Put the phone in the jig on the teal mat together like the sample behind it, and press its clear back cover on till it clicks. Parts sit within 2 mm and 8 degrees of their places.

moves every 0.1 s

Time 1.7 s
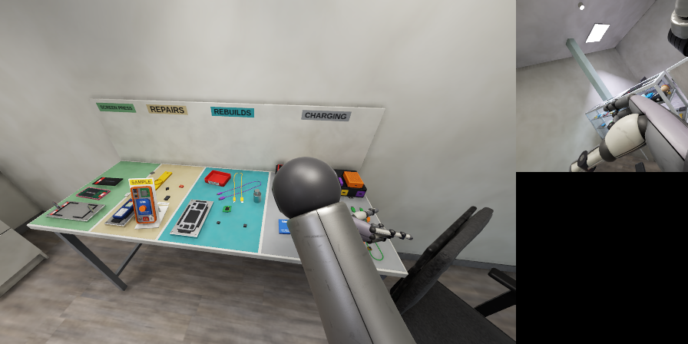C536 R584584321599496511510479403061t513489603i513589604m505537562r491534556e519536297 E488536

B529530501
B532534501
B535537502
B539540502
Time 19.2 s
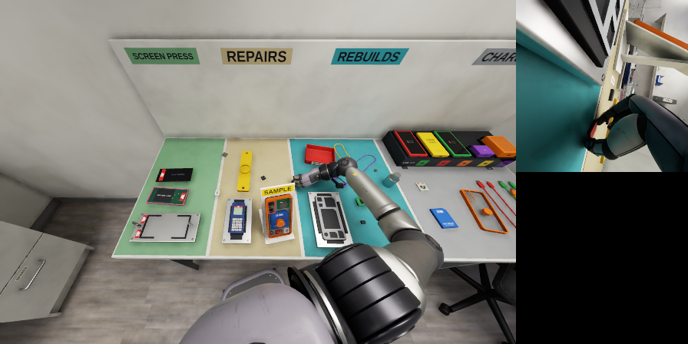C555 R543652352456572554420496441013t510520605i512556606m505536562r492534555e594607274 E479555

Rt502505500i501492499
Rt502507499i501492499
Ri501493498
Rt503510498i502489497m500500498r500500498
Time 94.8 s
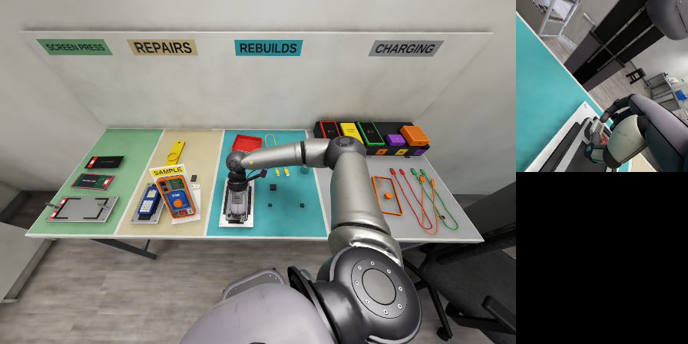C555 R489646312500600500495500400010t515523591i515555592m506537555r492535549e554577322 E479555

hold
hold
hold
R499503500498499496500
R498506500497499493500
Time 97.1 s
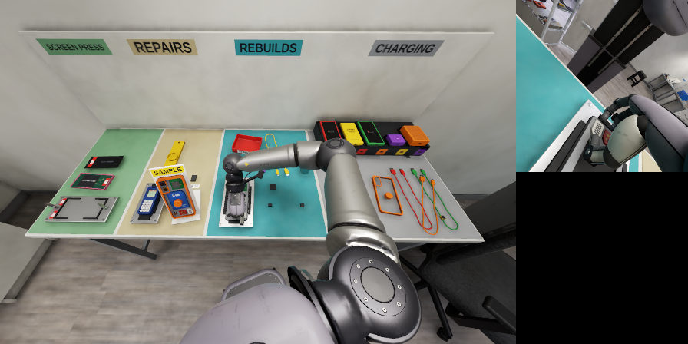C555 R489648312507600497496497400015t514520591i515558592m506538554r491536548e551580322 E479555

R510479499501498501500m500500505r501498505
R520476498503496502500t500504500i499497500m500499508r501498507
R535479498507493505500t500502499i500497499
R547485497513490508500t500503500i500497500r500500503
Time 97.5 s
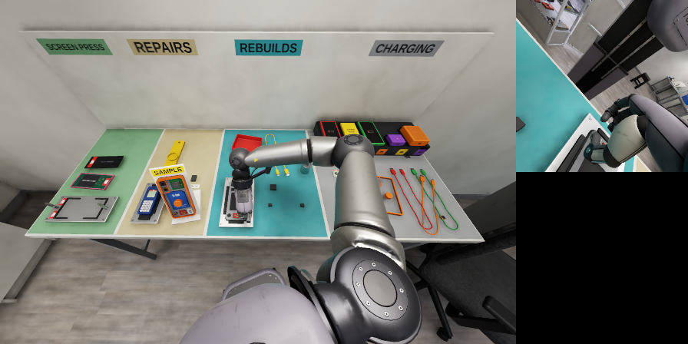C555 R495642312504600501500501400012t514522590i514557592m506536561r492533554e558575321 E479555

R558492496519488509500i500498499
R564496495524486508500t500503499i500497499m500500498r500501498
R569498494525484503500t500499500i500499500m499500500r500500501
R571499494524483496500t500501499i500497499m500500499r500500499
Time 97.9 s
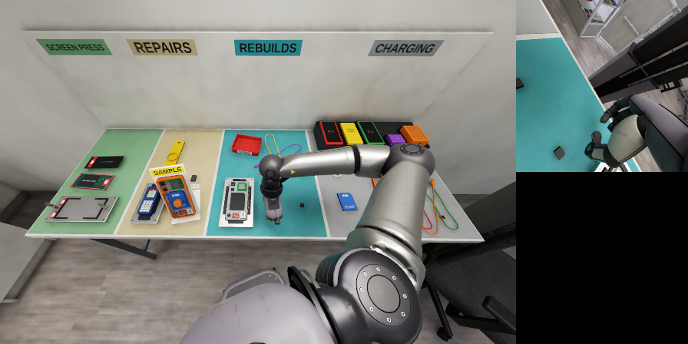C555 R515640312493596525514526404008t514524590i515554591m505536561r492534554e580571309 E479555

R573499496517482488500t501500501i500501501m500500502r500500501
R575499498509482481500m500500501
R576500499502482477500t500500501r500500501
R576500499498482475500
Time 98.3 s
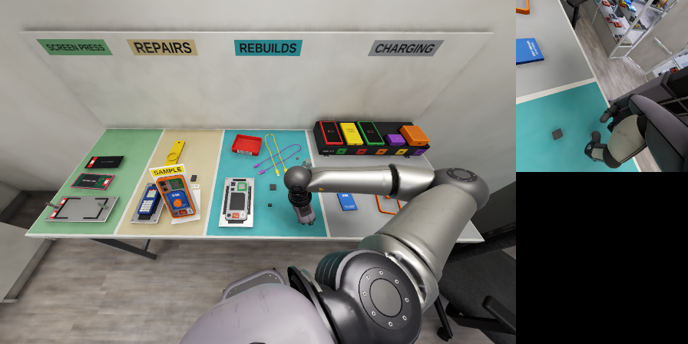C555 R544640311504592539542534416009t515524591i515555592m505536562r492534555e595571293 E479555

R577500499495481475500
R577499499494481476500
R578499500492480477500e519504455
R578499500491480478500e517498453
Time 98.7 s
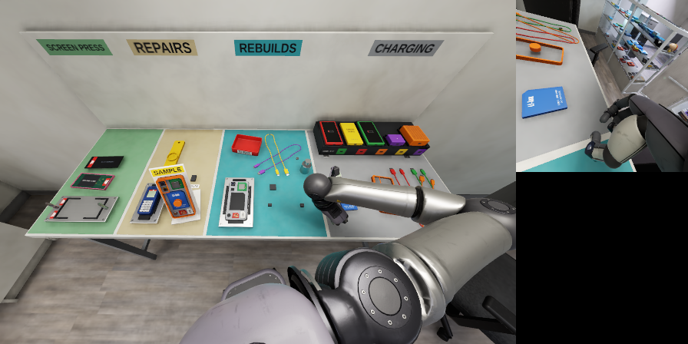C555 R570640311519592535566514427009t514524591i515555592m505536562r492534555e602574278 E479555

R579499500490480479500e512495454
R579499499489479480500
R580499499488479481500
R580499499488479482500
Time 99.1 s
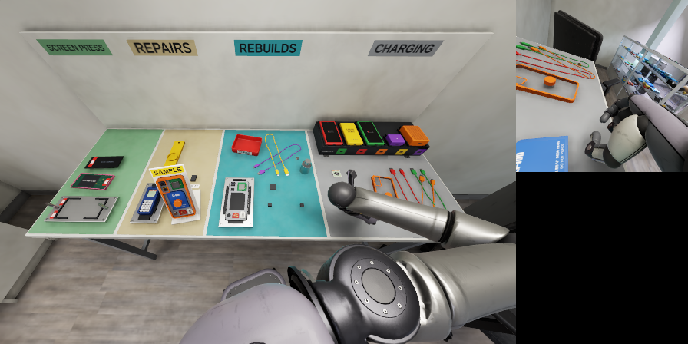C555 R593640310529591531581493442009t514524591i515555592m505536562r492534555e606572262 E479555

R580499500488479483500
R580498500488480484500
R581498500487480485500
R581498500487481487500
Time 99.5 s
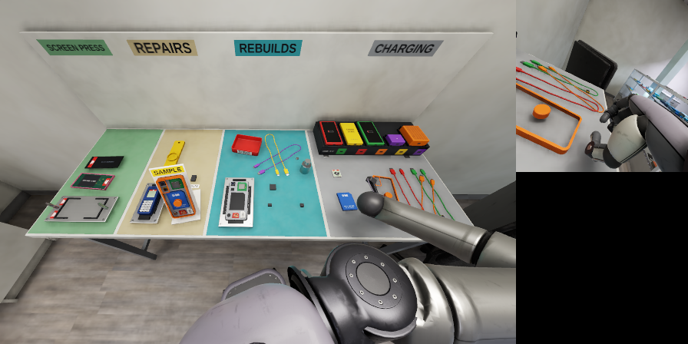C555 R624640310539588525590469468009t514524591i515555592m505536562r492534555e606566250 E479555

R581498501485481493500
R580498501483482502500e497482489
R578498501481483512500e497482494
R573498501480485520500
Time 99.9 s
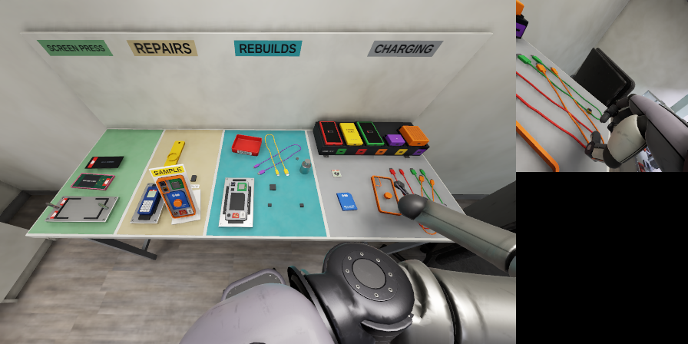C555 R650641309531594514595470493009t514524591i515555592m505536562r492534555e605560246 E479555

R567499502482486524500
R561501504486488524500
R551506504492489519500
R540511504496491512500
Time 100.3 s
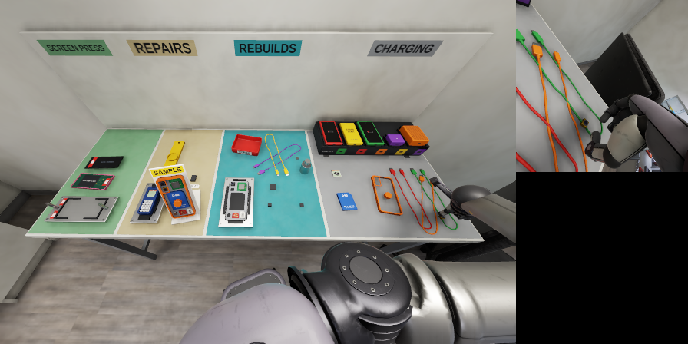C555 R667642309505600501600494507009t514524591i515555592m505536562r492534555e606559252 E479555

R525515502498494506500
R513516501
R504512501
R500506501500499499500
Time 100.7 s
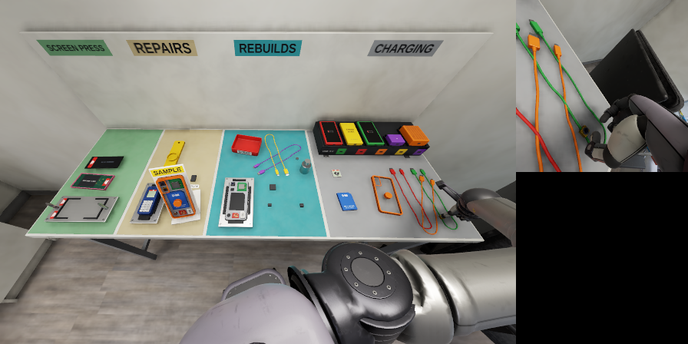C555 R674647309500600500599500513009t514524591i515555592m505536562r492534555e606564258 E479555

hold
hold
R499499500500500500500
hold
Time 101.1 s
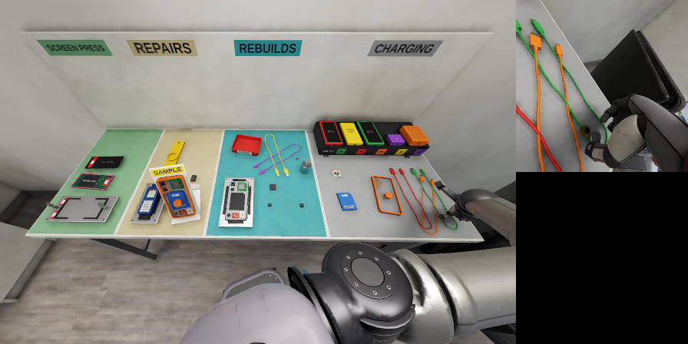C555 R674648309500600500599500513009t514524591i515555592m505536562r492534555e606564258 E479555

R499499500
hold
R498502500
R498508501500502500500
R498513502
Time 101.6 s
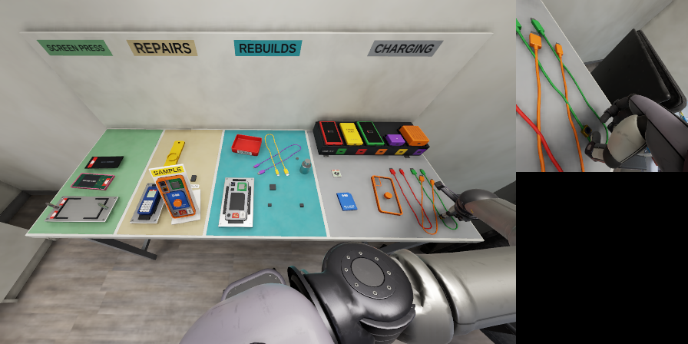C555 R674648309500600500599500513009t514524591i515555592m505536562r492534555e606565259 E479555

R498514502
R498512501
R499508500
R499505500
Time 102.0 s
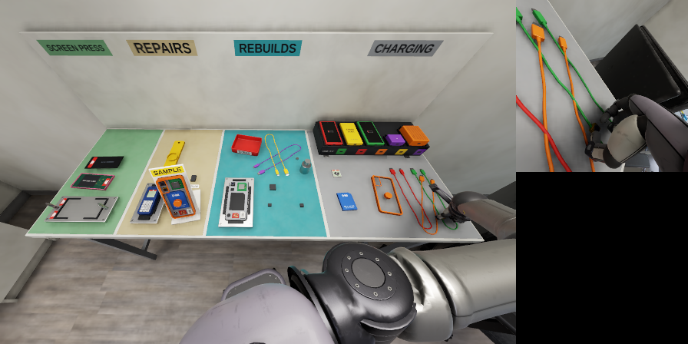C555 R674653309500600500599500511009t514524591i515555592m505536562r492534555e606567262 E479555

hold
hold
R498500500
Rt500505500i500495500
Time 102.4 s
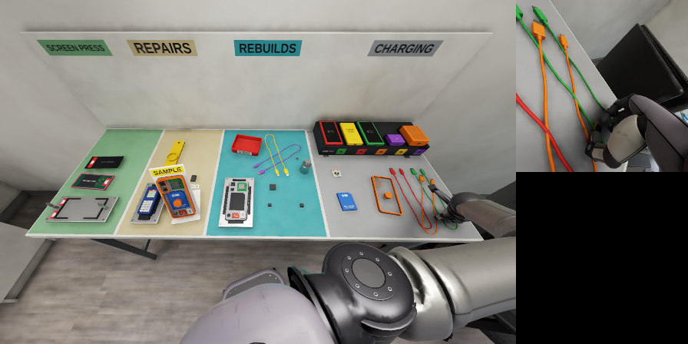C555 R674654309500600500599500511009t514524591i515555592m505536562r492534555e606567263 E479555

hold
Ri500495500
Ri501495500
Rt500498499i500498499
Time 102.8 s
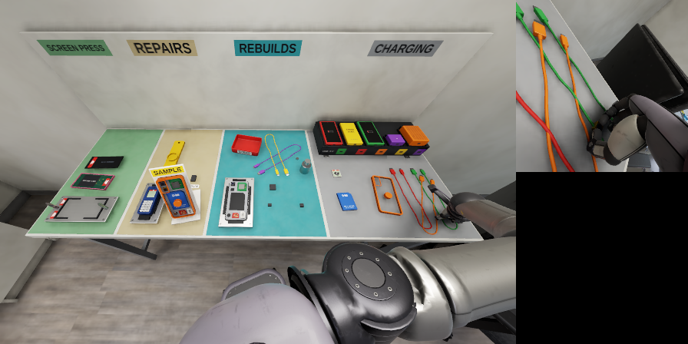C555 R674654309500600500599500512003t514528591i515550592m505536562r492534555e606567263 E479555

Rt501501498i501496498m500500498r500500498
R499499500m500500497
Rt501505498i501496498r500500497
Rm500500497
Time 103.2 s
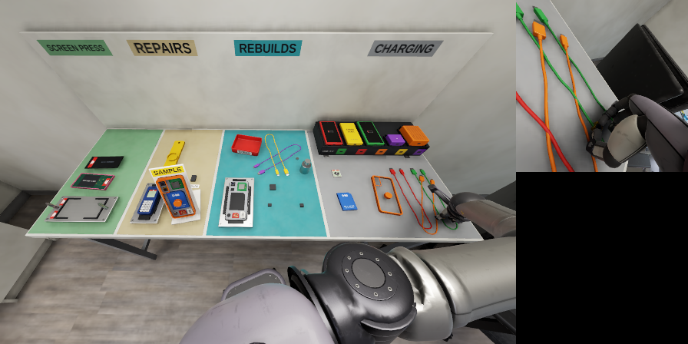C555 R674654309500600500599500512003t515527590i516549592m505536559r492534553e606567263 E479555

Rr500500498
Rt500504499m500500497r500500498
Rr500500498
hold
Rm500501498r500501498
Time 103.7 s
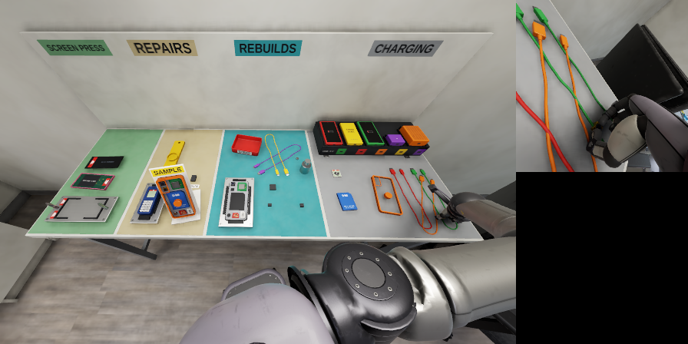C555 R674654309500600500599500512003t515527590i516549592m505536556r492534551e606567263 E479555

hold
R498500501
hold
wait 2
R498498500
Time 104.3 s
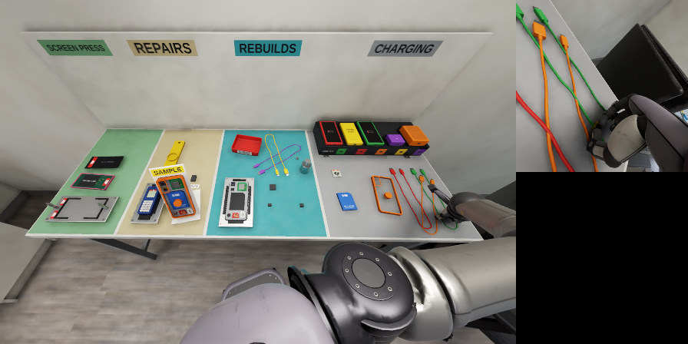C555 R674654310500600500599500511003t515528590i516549592m505537554r492535549e606567263 E479555

R498495500
R498492500
R499490500
R499488500
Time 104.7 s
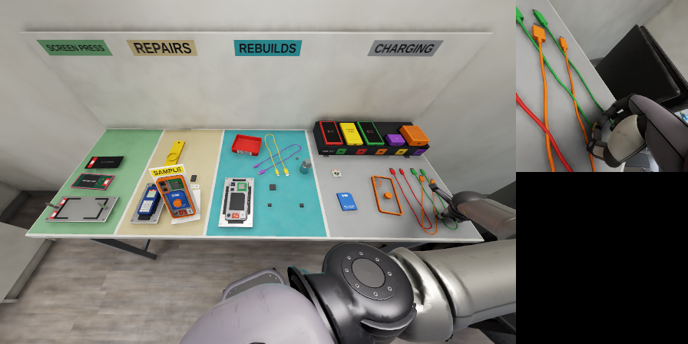C555 R674652310500600500599500511003t515527591i516549591m505537554r492535549e606566261 E479555

R499487500
hold
R498494500
hold
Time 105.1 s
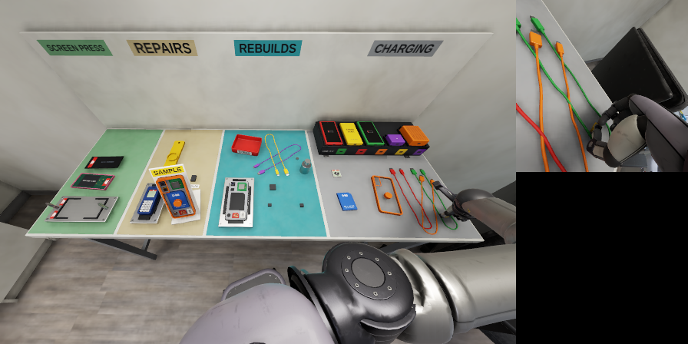C555 R674649310500600500599500511003t515527591i516549591m505537554r492535549e606565260 E479555

hold
R499499500
hold
R499495500
R498489500
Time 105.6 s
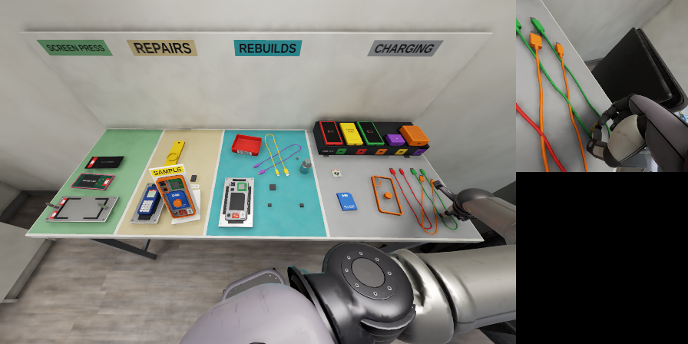C555 R674649310500600500599500512003t515527591i516549591m505537554r492535549e606565259 E479555

R492482501500502499500
R483477502500505498500
R469478503502510494500
R456482505506514487500
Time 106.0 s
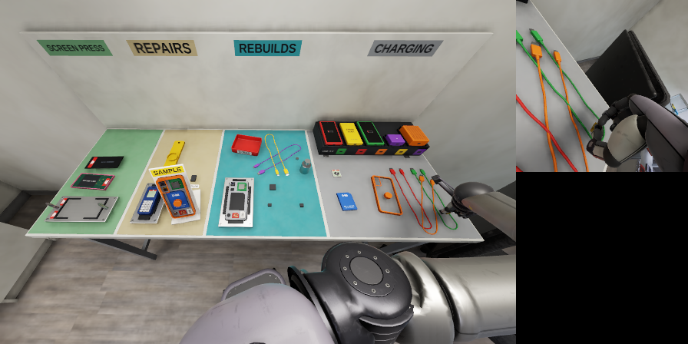C555 R667642310504600501600496504003t515527591i516549591m505537554r492535549e606561255 E479555

R446488506511518481500
R440494507517520477500
R436497509522522477500
R433499509526524480500
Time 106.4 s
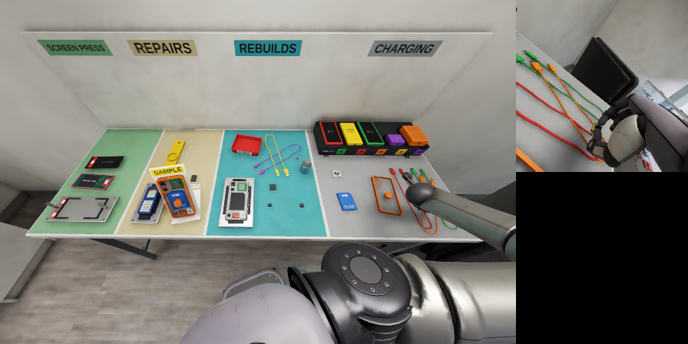C555 R649640313530594515594473478003t515528591i516549591m505537554r492535549e606559252 E479555

R430499510526526488500
R428499510524528499500
R427499510521529508500
R428499509518531514500
